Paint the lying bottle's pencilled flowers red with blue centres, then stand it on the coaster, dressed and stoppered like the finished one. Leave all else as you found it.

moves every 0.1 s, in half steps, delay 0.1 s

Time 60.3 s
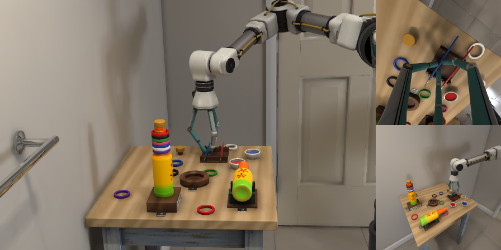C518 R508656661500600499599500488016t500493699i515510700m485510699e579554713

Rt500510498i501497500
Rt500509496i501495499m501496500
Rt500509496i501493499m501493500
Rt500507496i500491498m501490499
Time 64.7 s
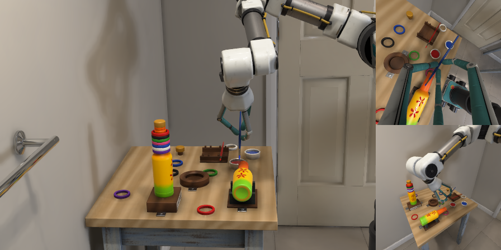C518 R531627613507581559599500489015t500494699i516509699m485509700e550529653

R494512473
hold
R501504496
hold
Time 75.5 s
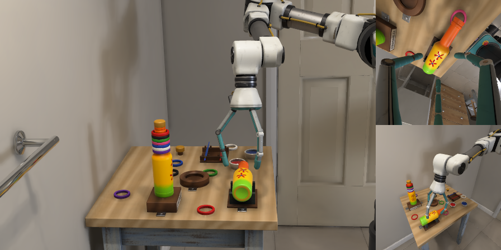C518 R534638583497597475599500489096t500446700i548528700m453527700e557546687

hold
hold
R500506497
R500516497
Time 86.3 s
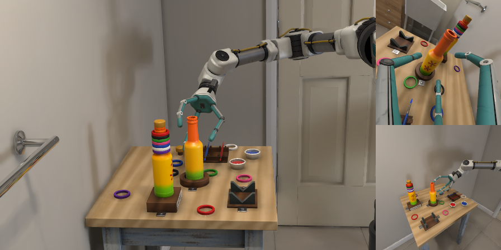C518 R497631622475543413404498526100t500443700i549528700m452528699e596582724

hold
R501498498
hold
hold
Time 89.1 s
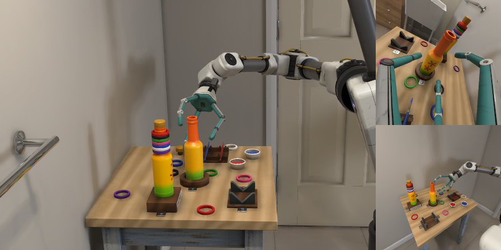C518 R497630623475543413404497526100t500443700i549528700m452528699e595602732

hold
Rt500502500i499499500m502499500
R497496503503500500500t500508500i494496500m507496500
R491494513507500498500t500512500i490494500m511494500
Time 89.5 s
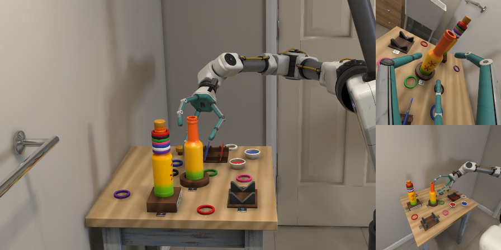C518 R497630623475543413404498526098t500445700i548528700m453528699e595602732

R477502536518500495500t500512500i490494500m510494500
R458514557529500491500t500512500i490494500m510494500
R433526561545500489500t500503500i496498500m503498500
R413534551557500484500t500507499i491495499m509494499
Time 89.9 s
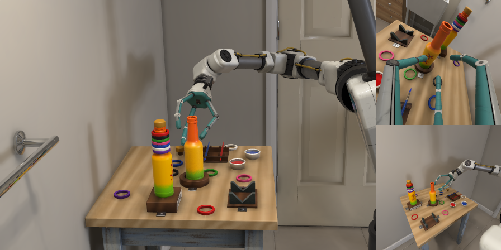C518 R493632629477552418403498526067t500461700i536520700m466520699e592601731

R399532509564500482500t500503500i497498500m503498500e361454431
R391528463567502482500t500505499i495497499m505497499e334442402
R393522416566502483500t500499500i501501500m498501500e322436373
R396518385563502483500e323436344
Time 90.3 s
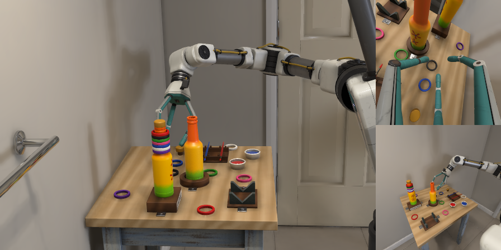C518 R477639632484578439403499525056t500465699i530517699m471517699e573595722

R399516366559502485500m498501501e329438315
R403514359557502486500m499501501e343440288
R406514359556500488500
R409516364554500487500
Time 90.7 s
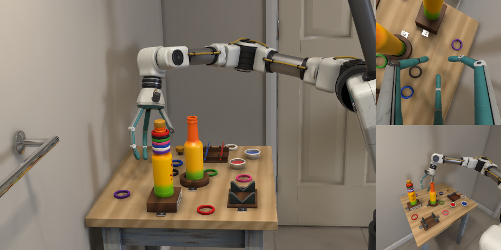C518 R462644614492594467403500525060t500463699i531518699m468518700e546584695

R418518378547500488500
R432522395540500490500
R448526417532500494500
R469528444521500497500
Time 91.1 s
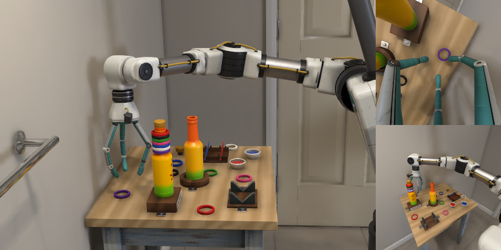C518 R449647597499600493403501525060t500463699i532518699m468518700e530580654

R485528468
R496520489
R500512497
R501506498502500501500
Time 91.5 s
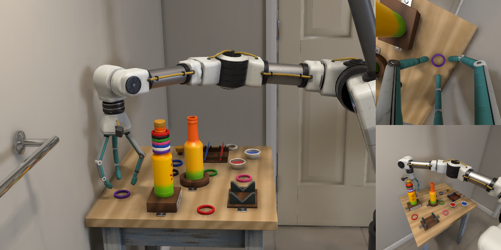C518 R445652592500600500403500524060t500463699i532518699m468518700e528583634

hold
R504500498
hold
hold
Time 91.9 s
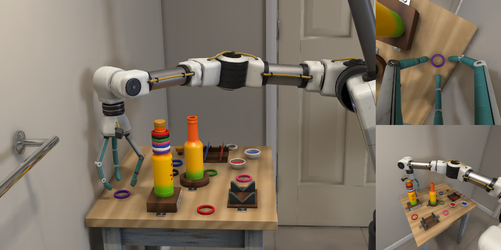C518 R445652592500600500403500524060t500463699i532518699m468518700e528584633

hold
hold
hold
R506498500
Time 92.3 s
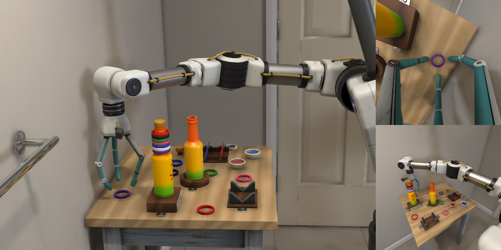C518 R445652592500600500403500524060t500463699i532518699m468518700e528584634

hold
hold
hold
hold
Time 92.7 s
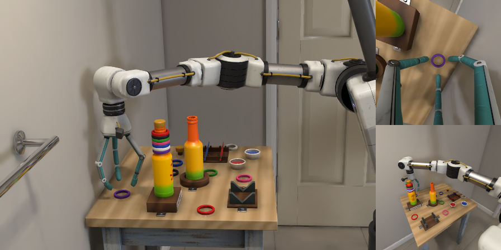C518 R445652592500600500403500525060t500463699i532518699m468518700e528584634

R505506497m501500500
R507514498t500504500i494497499m506496499
R507528498t500501500i498499500m502499500
R506536500t500503500i496497500m504497499
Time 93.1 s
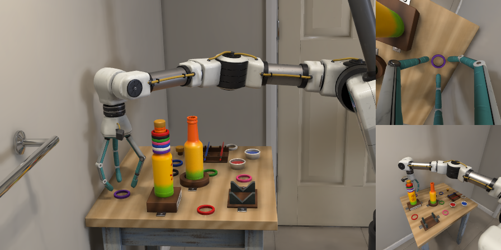C518 R446654592500600500403500524054t500466699i529517699m471516699e528584635

R504536498t500500501i502501500m498501500e497520495
R504530498i501501500e497514492
R503516500t500499500
hold
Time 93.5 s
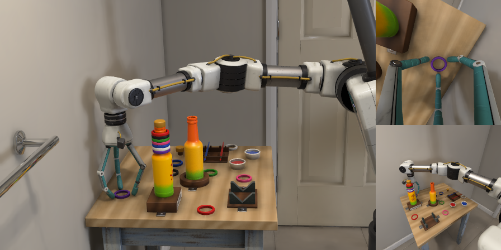C518 R446660592500600500403500524055t500466700i529517699m470517699e528587636

R503500500
hold
hold
Rt500505500i497498500m504498500
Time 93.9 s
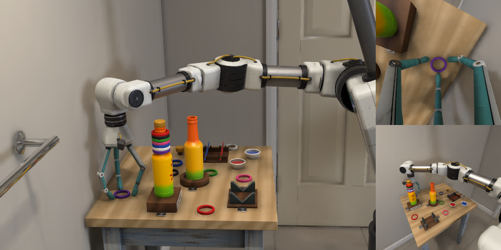C518 R446660592500600500403500524056t500465699i529517699m470517699e528587636

hold
Rt500505500i497498500
Rt500505500i497498500m504498500
Rt500505500i497498500
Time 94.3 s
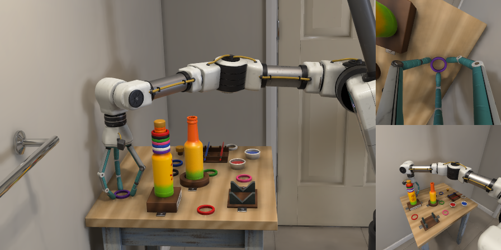C518 R446660592500600500403500524047t500471699i526515699m474515699e528587636

Rt500505500i497498500m504498500
Rt500502499
Rt500506498i491495498m509494498
Rt500511497i485491496m515491496
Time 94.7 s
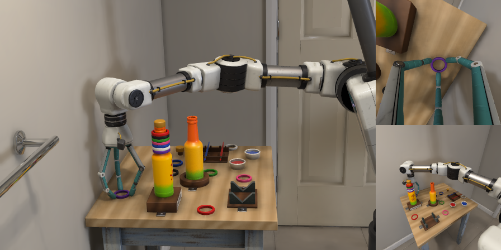C518 R446660592500600500403500524043t500474699i525515699m475515699e528587636

Rt500512497i485491495m516491495
R504494498
R504482498
R510460501
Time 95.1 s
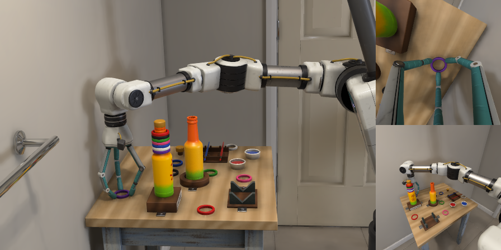C518 R446660592500600500403500524041t500475699i524514699m476514699e528587636

R522436506
R542414513
R567396521
R584384526e522426594
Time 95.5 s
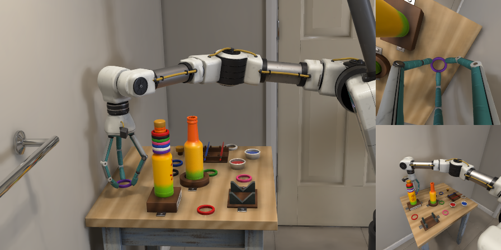C518 R449650593500600500403500525041t500475699i524514699m476514699e528582640

R594380529
R596378531
R596380531
R596380531
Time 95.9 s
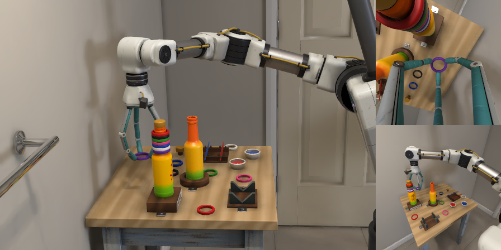C518 R463631598499600500403499524041t500475699i524514699m476514699e533570657

R597382529e541438560
R601388533e546436559
R608396534
R611418537
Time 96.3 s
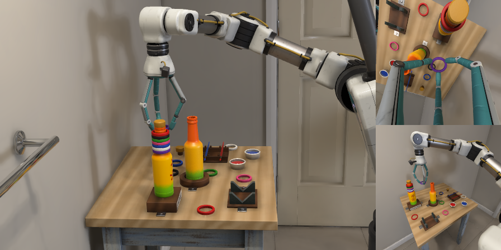C518 R479613603499600500403499524041t500475699i524514699m476514699e540559668

R610446535
R591476530
R562500517
R533510508
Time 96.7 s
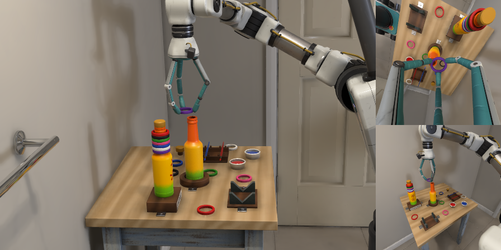C518 R495605609499600500403499524041t500475699i524514699m476514699e548553680

R514512502
hold
R504502498
hold
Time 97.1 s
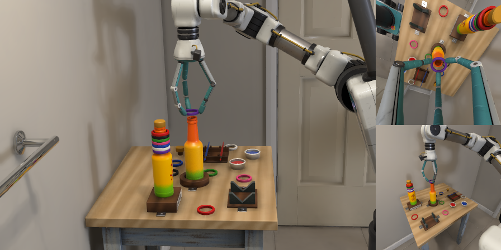C518 R498607610500600500403500524041t500475699i524514699m476514699e549554683

hold
hold
hold
R503498497
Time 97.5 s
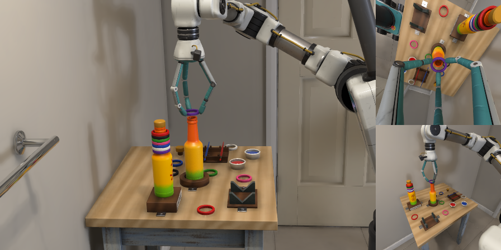C518 R498607610500600500403500525041t500475699i524514699m476514699e549554683

hold
R501498496
hold
hold
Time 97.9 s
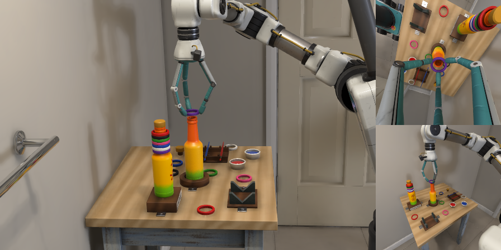C518 R498607610500600500403500524041t500475699i524514699m476514699e549554683

hold
hold
R503506500
R503514500
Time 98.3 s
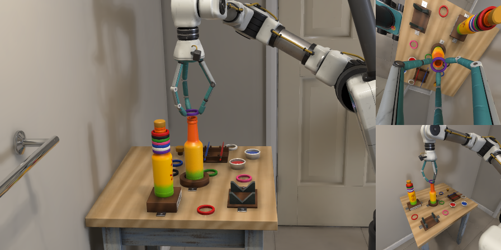C518 R498607610500600500403500524041t500475699i524514699m476514699e549554683

R503526500
R503538500
R503554500e495524514
R503566500
